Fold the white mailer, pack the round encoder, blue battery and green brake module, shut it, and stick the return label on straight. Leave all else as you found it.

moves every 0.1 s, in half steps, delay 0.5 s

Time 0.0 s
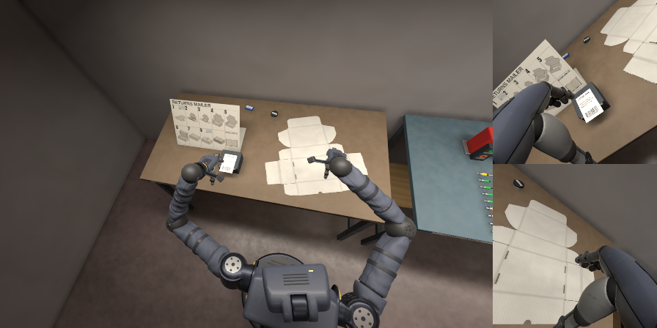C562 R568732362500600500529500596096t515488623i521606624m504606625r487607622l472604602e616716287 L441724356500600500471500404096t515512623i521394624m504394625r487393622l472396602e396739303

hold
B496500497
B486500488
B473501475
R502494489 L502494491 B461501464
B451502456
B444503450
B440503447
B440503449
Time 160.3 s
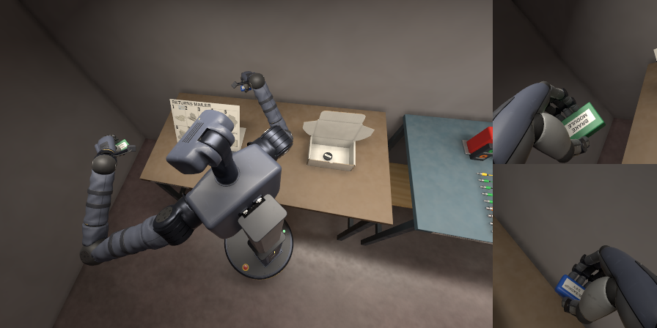C562 R473720482481596522475474593027t515525624i521568625m504566625r488564621l473565609e523740407 L338692376480591535546541421040t515480624i521425625m504426625r488429622l472429609e344695269

R410444447510468500500
R402444446512466500500
R402448448510468500500
R438468467506480501500
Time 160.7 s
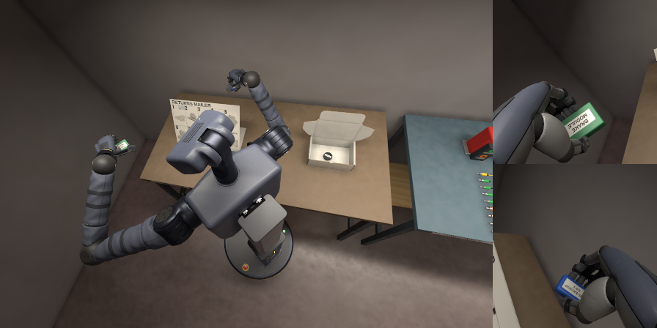C562 R458707471476594525452466581027t515525624i521568625m504566625r488564621l473565609e519737412 L338692376479591535546541421040t515480624i521425625m504426625r488429622l472429609e344695269

R482490489
R502500500i499486496m500493497r500496499
hold
hold
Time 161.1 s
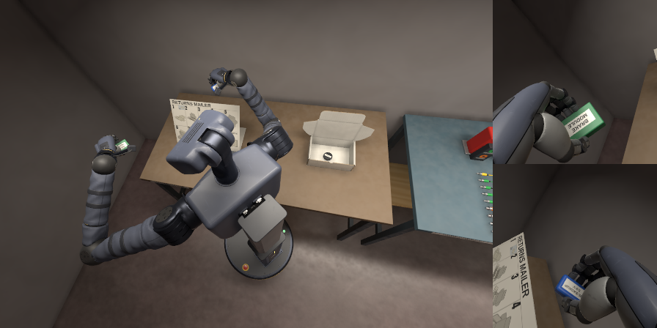C562 R438695459470592526433460563027t515525624i521568625m504566625r488564621l473565609e508730420 L338692376479591535546541421040t515480624i521425625m504426625r488429622l472429609e344695269

hold
B496500503
B484500512
B469499523
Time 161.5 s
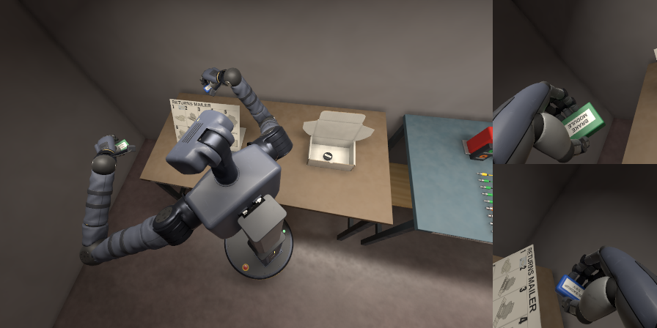C562 R433692456469591526430459558026t515525624i521568625m504566625r488564621l473565609e503727422 L338692376479591535546541421040t515480624i521425625m504426625r488429622l472429609e344695269

R507492486 B456499532
R509490482 L511490482t502473492i500518496m500507498r500503500 B450499535
L509492486 B450499536
B457499533
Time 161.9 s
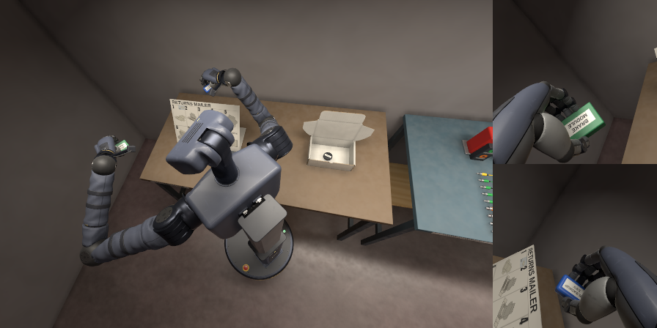C562 R432693456468591526429459558026t515526624i521568625m503566625r487564622l473565609e503728422 L338693374479591535547541421040t515480624i521425625m504426625r488429622l472429609e344695268

B469499523
Lr500504499 B485500510
R494506511 L492506512 B491500500
Rt499526491m501493497 B482500498
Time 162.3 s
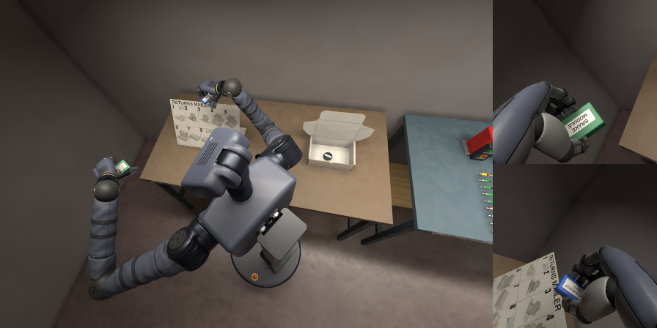C562 R431692435466591523424459550026t515526624i521568625m503566625r487564622l473565609e504728411 L346692344476591533554541427040t515480624i521425625m504426625r488428622l472429609e360695243

B467500496
B454500494
B447500493
B445500493
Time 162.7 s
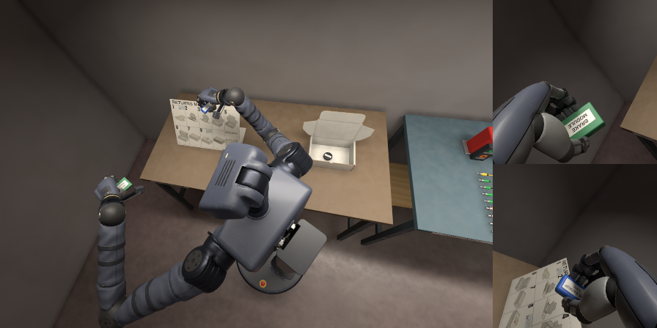C562 R432692424464591521421459546026t515526624i521568625m503566625r487564622l473565609e506728402 L353692328474591532558541430040t515480624i521425625m504426625r488429622l472429609e375695224

B448500493
B457500494
B470500495
B485500497
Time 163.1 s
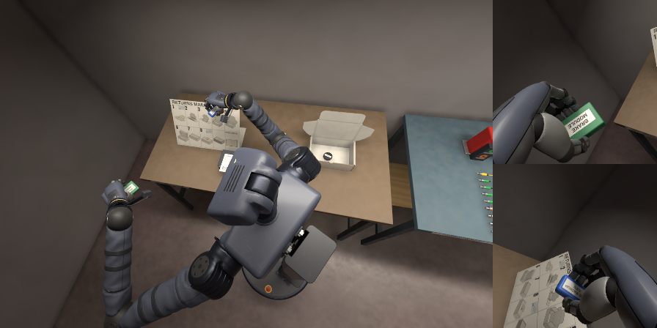C562 R443693416465592520421460547027t514526624i521568625m504566625r487564622l473565609e518728394 L363693322475592531558540429040t515480624i521425625m504426625r488429622l472429609e384695217

B493500495
B487500487
B474501473
R513494493 L511494496 B462502458
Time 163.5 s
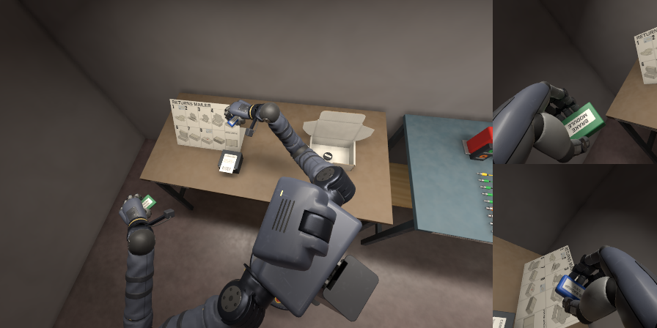C562 R465691401465591522423458548027t514526624i521568625m504566625r487564622l473565609e537728378 L383691308474591533556542428040t515480624i521425625m504426625r488429622l472429609e400695205

Rt501525492 B453502447
R513496495 B445503440
L504496497 B440504433
R500498498 B438504430
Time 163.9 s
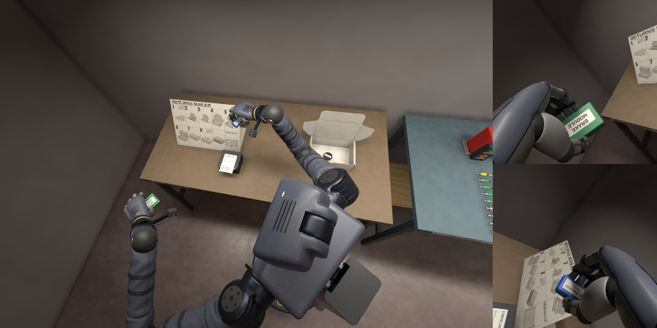C562 R471693401466591522424460551027t514526624i521568625m504566625r487564622l473565609e544728374 L386693311477591533554540426040t515480624i521425625m504426625r488429622l472429609e403695204

B438504432
B441504435
B446504441
R496500501 B453503450
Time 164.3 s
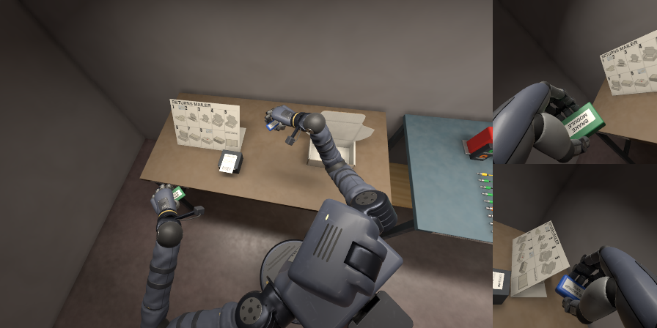C562 R513692392470591528434459563027t514526624i521568625m504566625r487564622l473565609e575728356 L413692318482591537541541418040t515480624i521425625m504426625r488429622l472429609e410695209

R493502504 B463502462
L493504504 B475501475
B488501488
R491504508 L491504506 B501501493
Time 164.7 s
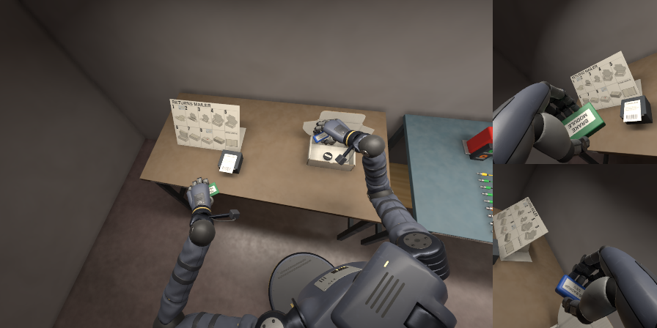C562 R559692371476591534449459575027t514526624i521568625m504566625r487564622l473565609e613728323 L446692320490591540522541412040t515480624i521425625m504426625r488429622l472429609e420695216

B513501485
L498504509 B525500469
R504504507 L504504509 B537499453
R508504509 B547498443
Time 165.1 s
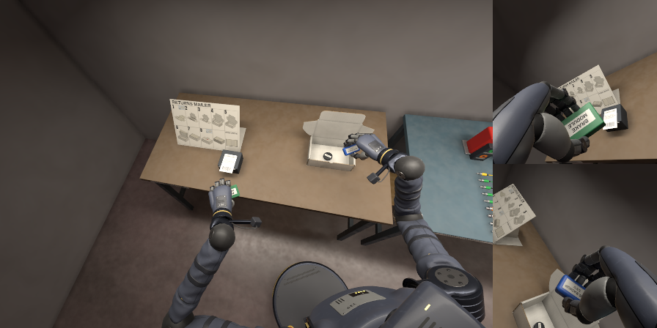C562 R580692357480591537457458580027t514526624i521568625m504566625r487564622l473565609e631728300 L463691317494591541513541410040t515480624i521425625m504426625r488429622l472429609e426695218

L506502511 B555497436
R503502505 B560497430
B562496427
B562496426
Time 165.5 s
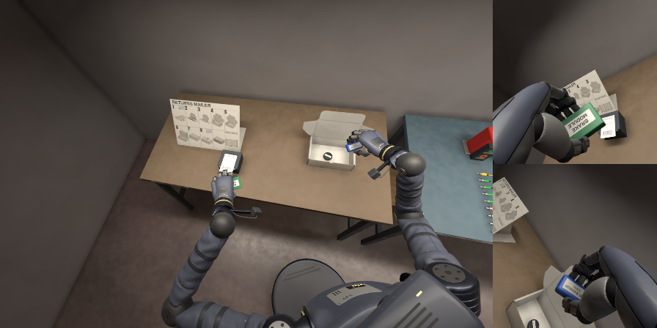C562 R586692362483591538462459583027t514526624i521568625m504566625r487564622l473565609e634728301 L466692330497591541508541409040t515480624i521425625m504426625r488429622l472429609e425695228

R505500497 B560496430
B554497437
B546497447
R496496493 L498496492 B536498458
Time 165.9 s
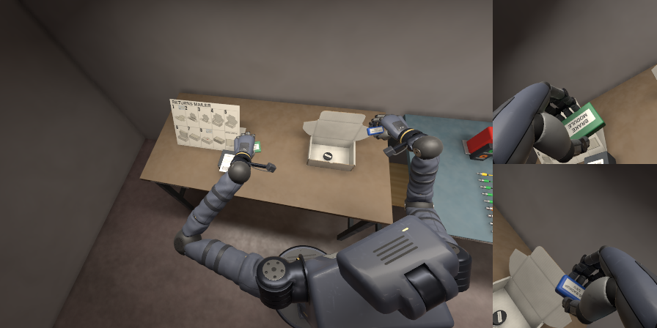C562 R611692381490591540478459589027t514526624i521568625m504566625r487564622l473565609e646728310 L487692372505591541490541409040t515480624i521425625m504426625r488429622l472429609e427695276

R494494491 B524499472
L494494489 B512499487
R493494493 L492494489
hold
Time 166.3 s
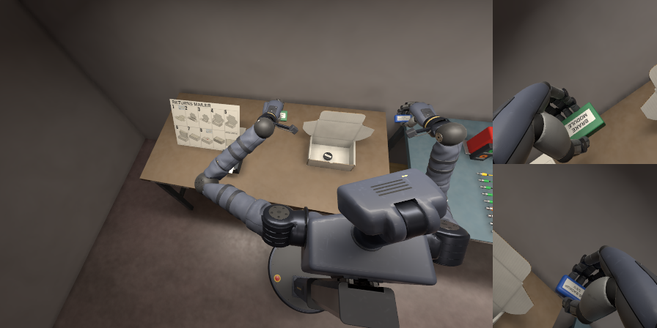C562 R641693393498591541497459591027t514526624i521568625m504566625r487564622l473565609e660728316 L518693409513591538472540413040t515480624i521425625m504426625r488429622l472429609e439695329

hold
Rt502525492m500493498
hold
hold
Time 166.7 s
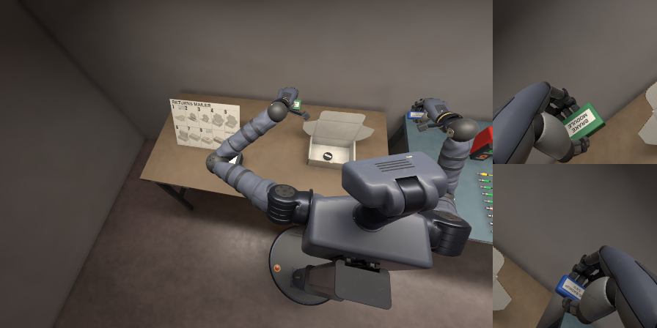C562 R652693395501591541504459591027t514526624i521568625m504566625r487564622l473565609e667728317 L530692421515591538465541415040t515480624i521425625m504426625r488429622l472429609e448695351

hold
R499498496
L500500498
R498500500 L500500500 B500500500
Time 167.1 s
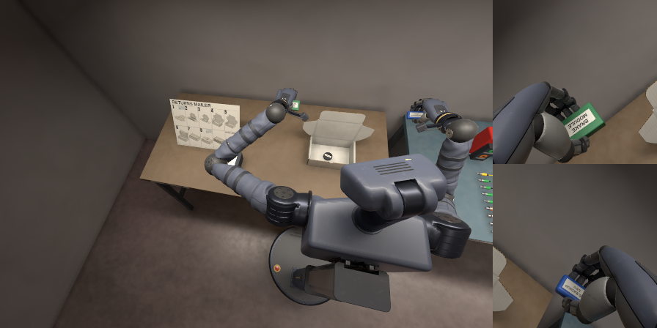C562 R651692395501591541503459591027t515526624i521568625m504566625r487564622l473565609e666728318 L529692420516591538466541415040t515480624i521425625m504426625r488429622l472429609e448695350

R465520507496500501500
R417546513495500503500
R389558516493500504500
R385560517491500504500
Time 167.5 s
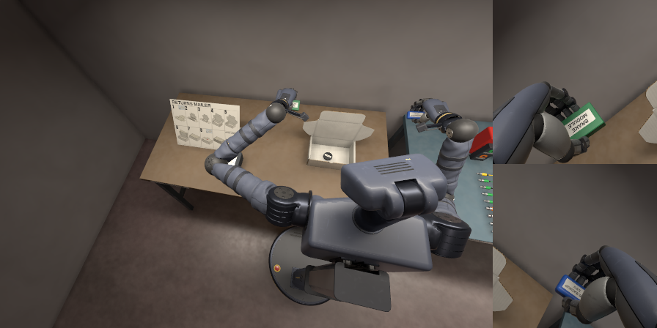C562 R651692394501591541503459591027t515526624i521568625m504566625r487564622l473565609e666728318 L529692420516591538466541415040t515480624i521425625m504426625r488429622l472429609e448695350

R393560515491500504500
R401562516493498504500
R407560517493498504500
R411560514491500504500e471508508
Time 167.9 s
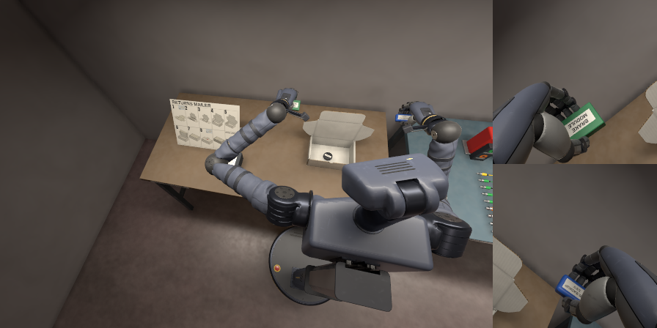C562 R639699396500592538504462592027t515526624i521568625m504566625r487564622l473565609e662730319 L529692420515591538466541415040t515480624i521425625m504426625r488429622l472429609e448695350

R415562513491500504500e496494509
R420560516493500504500e498492511
R427560515493500505500e495492513
R431560512491498506500e497490517
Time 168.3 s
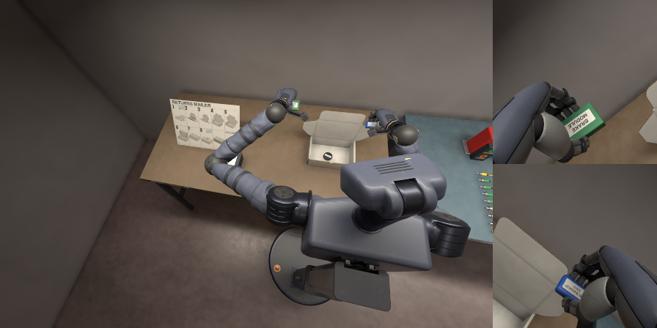C562 R615713400497595532504468595027t515526624i521568625m504566625r487564622l473565609e649736322 L529692420515591538466541415040t515480624i521425625m504426625r488429622l472429609e448695350

R439560512491498504500e489494515
R445558511493500504500e473504507
R449560510493500504500
R455560509491498506500
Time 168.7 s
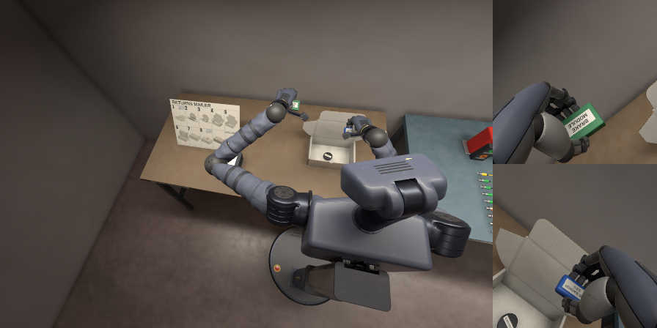C562 R596726403495597525505475597027t515526624i521568625m504566625r487564622l473565609e645736324 L529692420516591538466541415040t515480624i521425625m504426625r488429622l472429609e448695350

R463558507491500506500
R469558506493500504500
R475560505493500504500
R483558505493500504500
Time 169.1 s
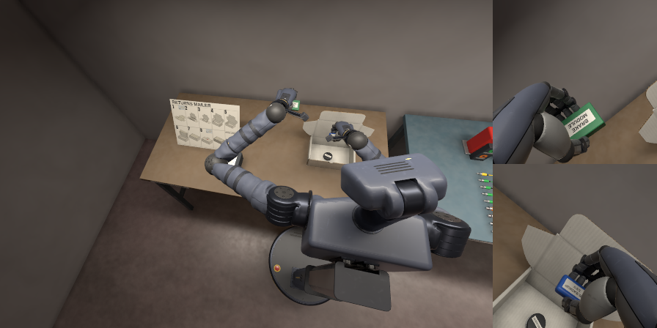C562 R583740405492598519506482598027t515526624i521568625m504566625r487564622l473565609e642735327 L529692420515591538466541415040t515480624i521425625m504426625r488429622l472429609e448695350

R489558504493498504500 Lt503473493r500505499
R496560501495500503500
R500562502496500503500t501525492i500485495r500495498e502508487
R501562504
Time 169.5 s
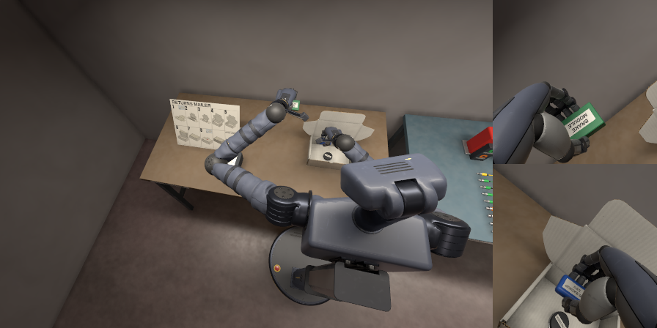C562 R575754407489599512506489599027t515526624i521568625m504566625r487564622l473565609e635738326 L529692420515591538466541415040t515480624i521425625m504426625r488429622l472429609e448695350

R503560505
R503554504
R500546502
R500540500
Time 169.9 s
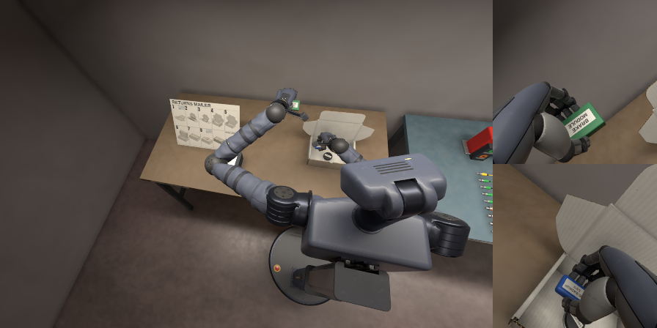C562 R572767408487599506506494600027t515526624i521568625m504566625r487564622l473565609e632741323 L529692420516591538466541415040t516480624i521425625m504427625r487429622l472429609e448695350

R500536500
R500532498
R500526498 Lt501472492r501504499
R502522500t500523493i500487496m500494498r501496499
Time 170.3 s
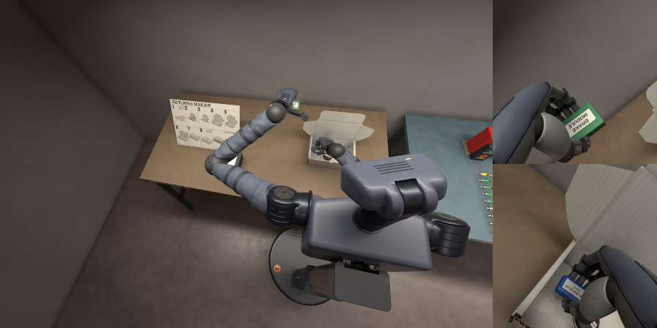C562 R573780409486599506505495600026t515525624i521568625m504566625r487564621l473565609e631743321 L529692420516591538466541415040t516480624i521425625m504427625r487430622l472429609e448695350

R500514500t500511498i500494499m500497499r500498500
Rt500499500i500501500m500501500r500501500
Rt500498500i500502500m500502500r500502500l500502500
Rt500498500i500503500m500503500r500503500l500504500
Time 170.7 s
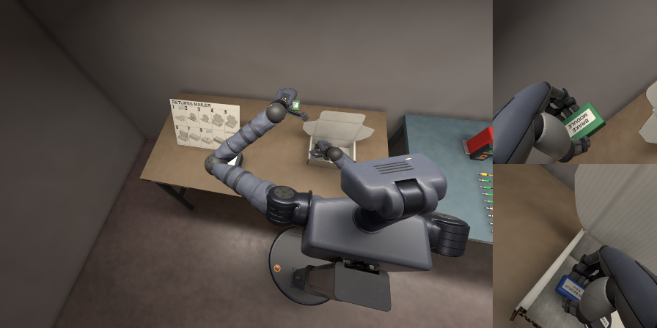C562 R573788409486599506505495600026t515525624i521568625m504566625r487564621l473565609e630744319 L529692420516591538466541415040t516480624i521425625m504427625r487430622l472429609e448695350

Rt500497500i500504500m500504500r500504500l500505500
Rt500494500i500506500m500507500r500510500l500511500
Rt501493500i500504500l500510500
hold
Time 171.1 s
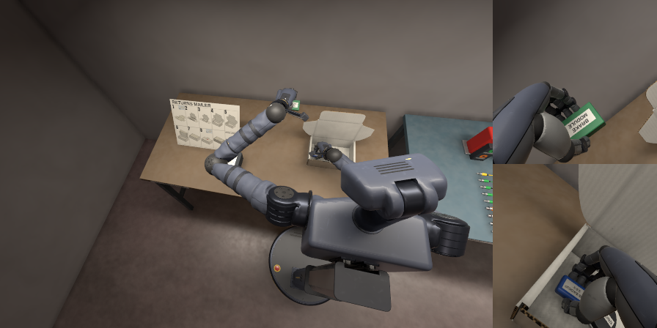C562 R573790409486599506505495600029t515523624i521569625m503567625r487565622l473565609e630744318 L529692420516591538466541415040t516480624i521425625m504427625r488430622l472429609e448695350

Lt500472492
hold
Rm501500500
hold
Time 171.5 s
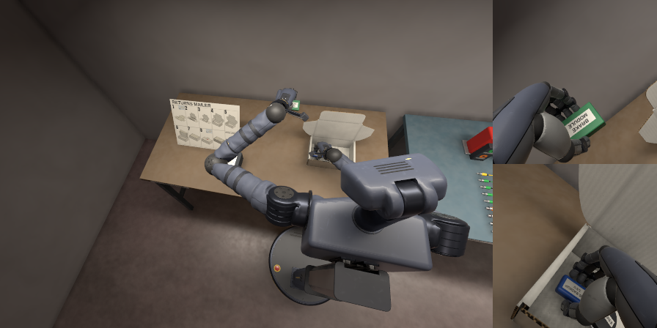C562 R573790409486599506505495600039t515520624i521574625m503573625r487572622l473574610e630744318 L529692420516591538466541415040t516480624i521425625m504427625r488430622l472429609e448695350

Rt500500501
hold
hold
R500488500t500501500
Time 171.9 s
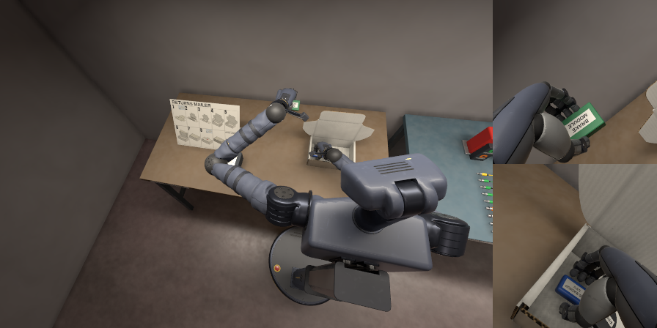C562 R573790409486599506505495600044t515517624i521575625m503575625r487576622l473578609e630744318 L529692420516591538466541415040t515480624i521425625m504427625r488429622l472429609e448695350

R500470500
R500456500e510492510
R500450500e511490512
R500442498t500501500e509490513
R502434498
R501430496
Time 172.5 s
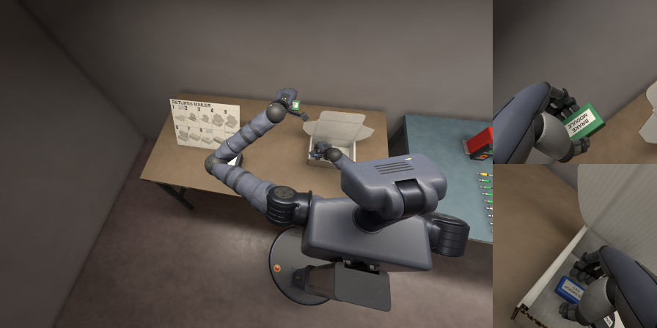C562 R573788409486599506505495600043t515517625i521575625m504575625r487576622l473578609e630744318 L529692420516591538466541415040t515480624i521425625m504427625r488429622l472429609e448695350

R498432492
R498450492500498498500
R502476489
R507490486497496496500
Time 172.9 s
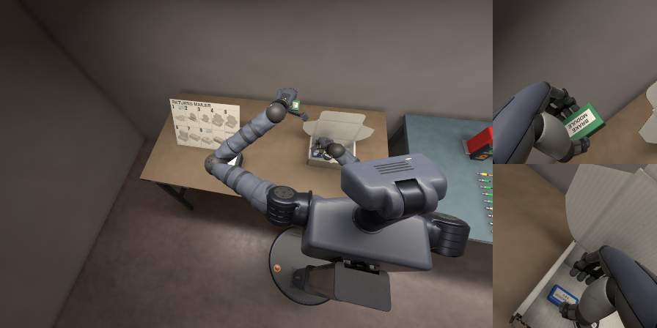C562 R573776408486599506505494600042t515518625i521575625m504575625r487576622l473578609e632743321 L529692420516591538466541415040t515480624i521425625m504427625r488429622l472429609e448695350

R515494485497494496500 L502500500
R523494483499494496500 L523522483496500501500
R533496479499494496500 L551554461492502500500
R542496475497494496500 L568570452487502498500
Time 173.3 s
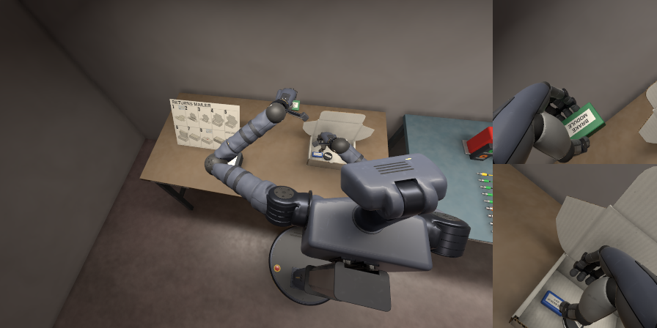C562 R572764407487599506505494600042t515518625i521575625m504575625r487576622l473578609e632740323 L529692420516591538466541415040t515480624i521425625m504427625r488429622l472429609e448695350

R548496474497494496500 L574574451487502498500
R555496471499494496500e556496476 L575574456488502500500
R563496467499492496500 L574574463488502500500
R568498464497492496500 L575574467487502498500
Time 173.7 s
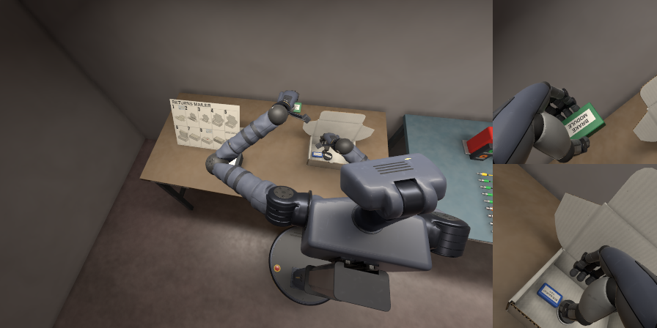C562 R577763403490599505501495600042t515518625i521575625m504575625r487576622l473578609e636740322 L532696417516592536466539415040t515480624i521425625m504427625r488429622l472429609e449696351

R574498463497494496500 L576574473487502498500
R582498461499494496500 L579574478488502500500
R589498458499494496500 L582574483488502500500e570542513
R597498454497494496500 L593574487487504498500e576538511
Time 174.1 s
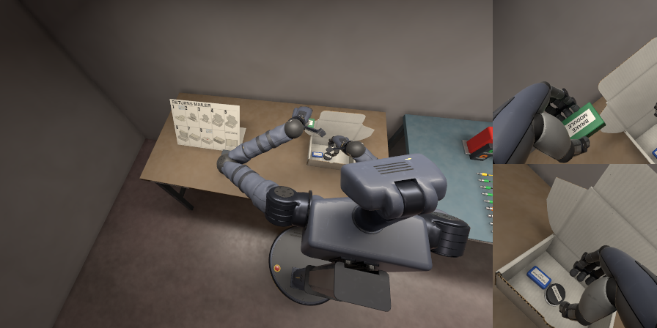C562 R588762397492600504496496600042t515518625i521575625m504575625r487576622l473578609e646740318 L549712407517595527464531412040t515480624i521425625m504427625r488429622l472429609e458706355

R600500451497494496500 L603574494487502498500e587538509
R606500450497494496500 L606574497487502498500e593536506
R612498447497494496500 L604574502487502498500e592532502
R617500444499494496500 L593574506489502498500e583526498
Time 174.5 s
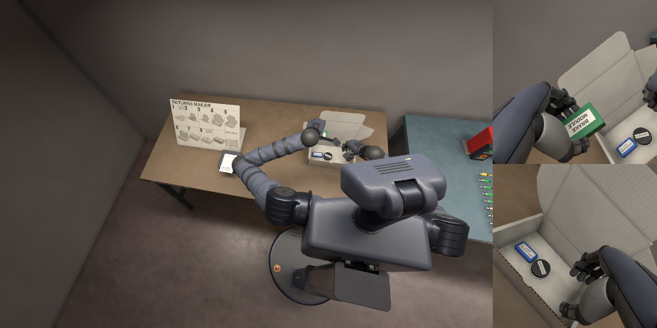C562 R605761389495600503490497599042t515518625i521575625m504575625r487576622l473578609e661738308 L566729401518597517463523410040t515480624i521425625m504427625r488429622l472429609e472718359

R621500443499494496500 L579574509489502498500e570518492
R586498460 L555574509489502498500e549516488
R534498485 L529574511491502498500e526516487
L511576512e511518484
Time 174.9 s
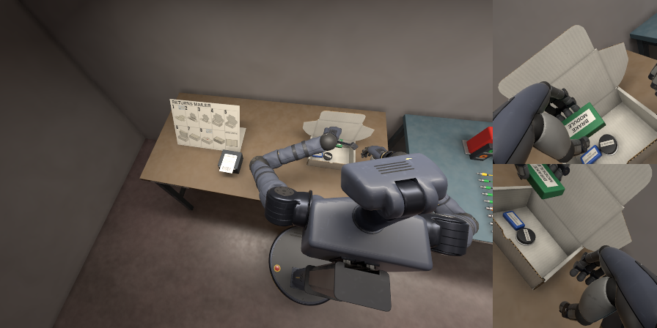C562 R629761378498600501486499599042t515518625i521575625m504575625r487576622l473578609e678730292 L589746399519598507462514409040t515480624i521425625m504427625r488429622l472429609e491726361

R496500503 L500576512498500498500e505520483
L497572507e502518481
L500560502e503516483
L500550500e503514485
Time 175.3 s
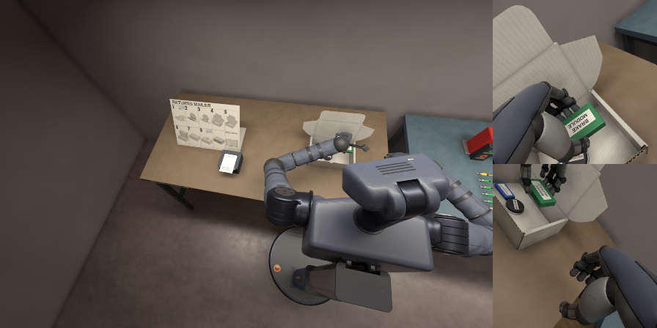C562 R650761368500600501482499598042t515518625i521575625m504575625r487576622l473578609e693712274 L605763400519598498460506409040t515480624i521425625m504427625r488429622l472429609e506730360

L498544500e504512487
L498538500e504508491
L498530500t501475494i499516497r500504499
L500518500t500489498i499507499m500503499r500502500
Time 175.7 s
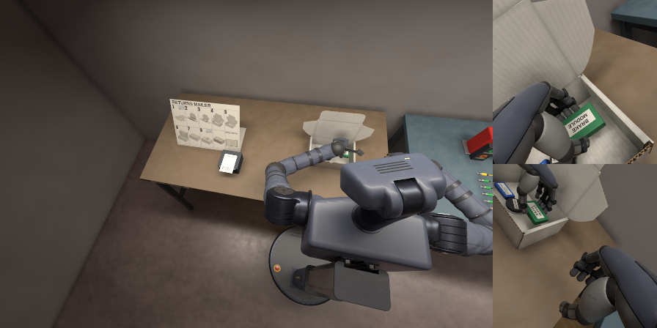C562 R650761368500600500482500598042t515518625i521575625m504575625r487576622l473578609e693712273 L605779402519598496460504409040t515480624i521425625m504427625r488429622l472429609e508734356

Lt500501500i500499500m500499500r500499500
Lt500501500i501498500m500498500r500498500l500498500
Lt500502500i501497500m500497500r500497500l500496500
Lt500503500i500496500m500496500r500496500l500495500
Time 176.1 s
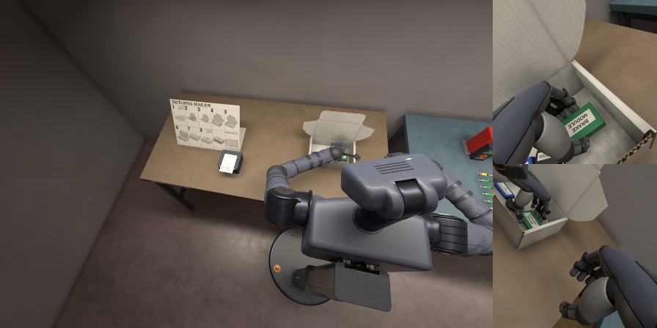C562 R650761368500600500482500598042t515518625i521575625m504575625r487576622l473578609e693712273 L605789402519598496460504409040t515480624i521425625m504427625r488429622l472429609e510737354

Lt500509500i500492500m500492500r500488500l500490500
Lt500507500i500495500
Li500498500r500493499l501494500
Lt500501500l500496500
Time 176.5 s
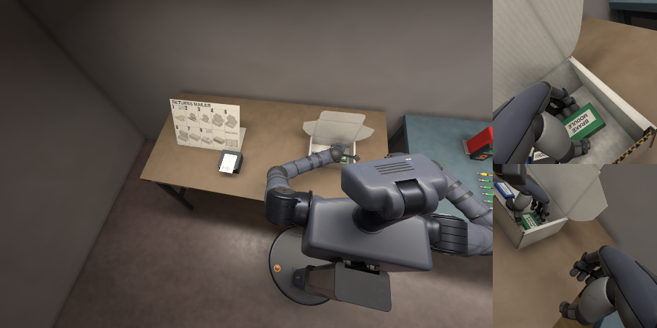C562 R650761368500600500482500598042t515518625i521575625m504575625r487576622l473578609e693712273 L605790402520598496460505409044t515483624i521423625m504425625r488428622l472428609e510737353

hold
Lt500499500
hold
hold
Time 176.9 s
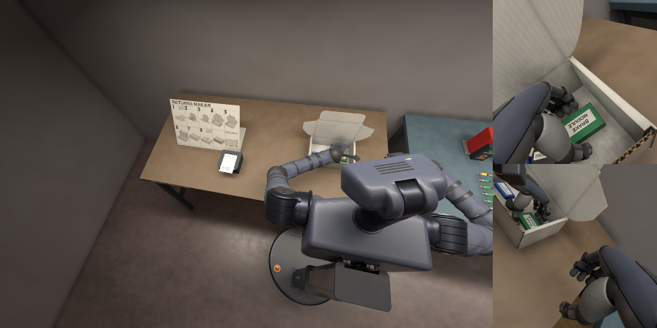C562 R650761368500600500482500598042t515518625i521575625m504575625r487576622l473578609e693712273 L605790402520598496460505409059t515490624i521416625m504417625r488416622l472417609e510737353

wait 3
L498498498
hold
hold
L500500500
R498498500t500502499i500499500m500498500r500498500
R485470515505504503500t500505499i500498500m500499500r500497500l500497500 L502480500
R467432537510508508500t500501500i499500500r500499500l500501500 L504452501
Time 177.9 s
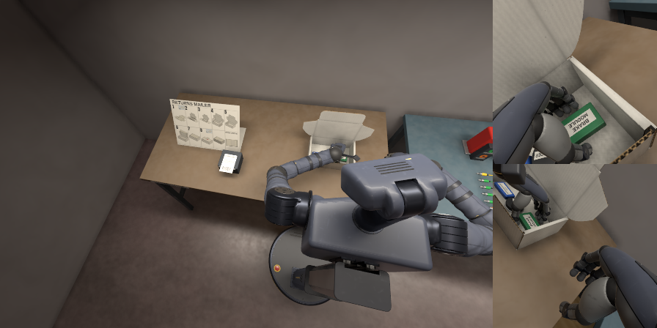C562 R650761368500600500482500598042t515518625i521575625m504575625r487576622l473578609e693712273 L605790402520598497460505409058t515490624i521417625m504417625r488416621l472414609e510737353

R451412551514510509500t500505500i500498500m500499500r500499500l500497500 L502428502
R446412558514512509500t499499500i500500501l500501500 L500414498t500498500i500502500m500501500r500502500l500501500
R443416560515512511500t500505499i500497500m500498500l500498500 L496410493500498498500t500490500i500510500m500510500r500510500l500509500e491476524
R441420563515512511500t500498500i500499500m500499500 L492412489499498496500t500488500i500512500m500512500r500512500l500511500
R440422565514510509500 L454430485496496489500t500489500i500512500m500512500r500512500l500510500
R436424570514510509500 L403452483491490477500t500492500i500506500m500504500r500505500l500504500
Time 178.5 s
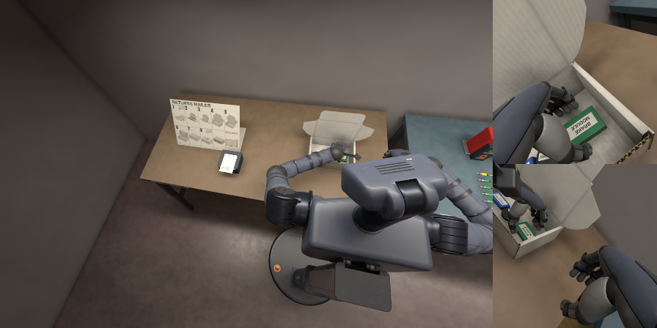C562 R646754372497600504485496599037t515521624i521574625m504574625r487574622l473577609e692714277 L606785402520598497460505409058t515490624i521417625m504417625r488416621l472414609e509736354

R431428571515512511500 L376466494490488469500t500498500i500504500m500504500r500505500l500504500
R427434572516512511500 L376464515489488467500t500497500l500504500e366486462
R427444576516512509500 L382462534488488470500t500496499i500504499m500502500r500502500
R430458577514512509500 L388460543488488470500t499500500i500501500l500501500
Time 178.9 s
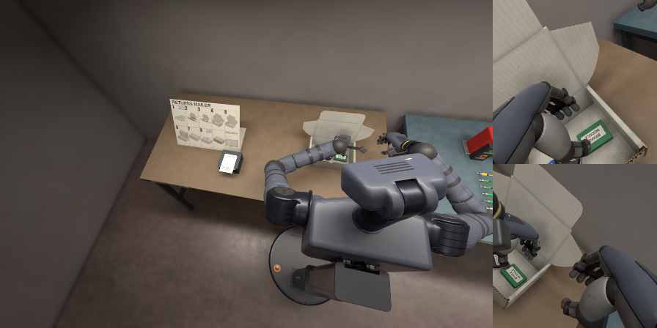C562 R633735386490598516495484599033t515524624i521572625m504572625r487573622l473576610e685721294 L605766401521598497461506408042t515482624i521425626m504425625r488424621l472422610e507732359

R427472584516512511500 L394458550490488469500t500495499i500503499m500501500l500501500
R418484590516512511500e419496563 L397458555490488469500t500501500i500499500m500500501
R430510569514508507500 L404460560490488469500m500501500
R462536536509506504500 L413462566490488469500
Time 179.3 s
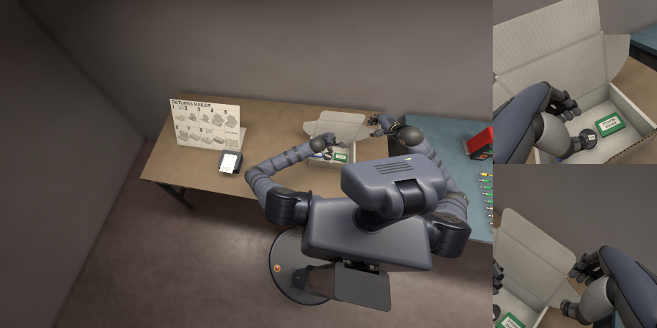C562 R618719402484595527506473596036t515521624i521572625m504572625r487573622l473575610e672724316 L582756400541591494470507405029t515476624i521432626m504431625r488432621l472428610e481732352

R490538512505504503500 L430464579490488469500
L446464595492488469500
L467478572493490477500
R502502500 L488492531
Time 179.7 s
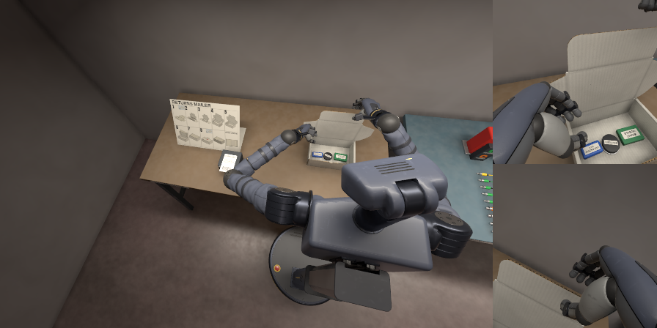C562 R601712421479590539517464592036t515521624i521572625m504572625r487573622l473575610e655723332 L559746411562578491480505402024t515472624i521435625m504432625r488432621l472430610e459722344

hold
hold
hold
hold
